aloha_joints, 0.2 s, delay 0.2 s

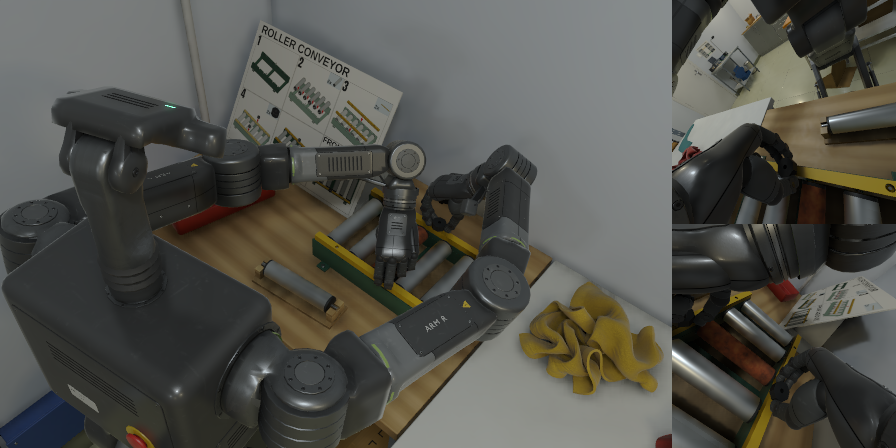R joints 80 22 -73 42 108 -74 -71, 623 -143 82, 1 1 -100, 10 99 1, 22, tips 16 28 125, 24 67 126, 6 64 126, -10 43 56, -22 41 51. L joints 81 -11 -81 40 110 -96 -102, 447 -113 81, -1 0 -100, 89 45 -1, 23, tips 17 -28 125, 24 -66 126, 6 -66 125, -10 -40 65, -21 -39 59. Torso joints 277. Base. Camera -247 -435 1026, 58 36 -73, 54 -84 1
[1.411, -0.189, -1.409, 0.699, 1.922, -1.683, -1.775, 0.23, 0.017, -0.028, 0.125, 0.024, -0.066, 0.126, 0.006, -0.066, 0.125, -0.010, -0.040, 0.065, -0.021, -0.039, 0.059, 1.395, 0.386, -1.281, 0.742, 1.887, -1.286, -1.239, 0.23, 0.016, 0.028, 0.125, 0.024, 0.067, 0.126, 0.006, 0.064, 0.126, -0.010, 0.043, 0.056, -0.022, 0.041, 0.051, 0.277, 0.000, 0.000, 0.000]

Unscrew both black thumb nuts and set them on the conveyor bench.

[1.413, -0.193, -1.410, 0.695, 1.920, -1.683, -1.778, 0.06, 0.017, -0.056, 0.114, 0.022, -0.050, 0.120, 0.005, -0.054, 0.120, -0.010, -0.040, 0.060, -0.020, -0.039, 0.055, 1.397, 0.379, -1.281, 0.725, 1.889, -1.300, -1.245, 0.30, 0.016, 0.024, 0.124, 0.023, 0.071, 0.125, 0.007, 0.069, 0.125, -0.010, 0.042, 0.056, -0.021, 0.041, 0.051, 0.277, 0.000, 0.000, 0.000]
